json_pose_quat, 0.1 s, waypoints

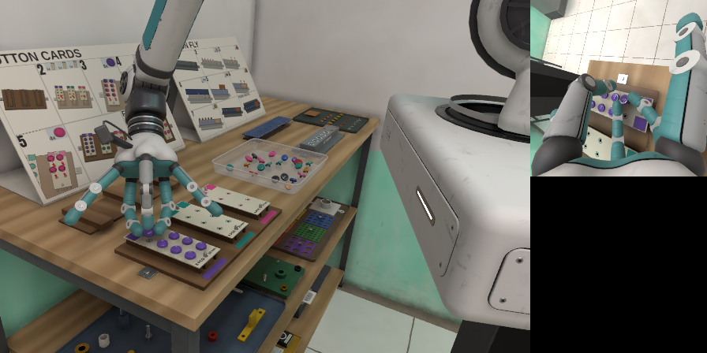R 491 -90 61, -27 67 -69, 27 -64 -72, 27, tips 0 -19 145, 104 -34 137, 15 17 146, -15 17 146, -104 -34 137. Base. Camera 264 410 393, 9 -91 -41, -99 -13 8
{"arm": {"position": [0.491, -0.090, 0.061], "rotation": [0.383, -0.903, -0.180, 0.075], "gripper": 0.027, "thumb": [0.000, -0.019, 0.145], "index": [0.104, -0.034, 0.137], "middle": [0.015, 0.017, 0.146], "ring": [-0.015, 0.017, 0.146], "little": [-0.104, -0.034, 0.137]}, "base": [0.000, 0.000, 0.000]}

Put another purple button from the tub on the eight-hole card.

{"arm": {"position": [0.491, -0.090, 0.051], "rotation": [0.384, -0.903, -0.179, 0.073], "gripper": 0.024, "index": [0.104, -0.034, 0.136], "middle": [0.012, 0.017, 0.145], "ring": [-0.012, 0.016, 0.145], "little": [-0.107, -0.035, 0.134]}}
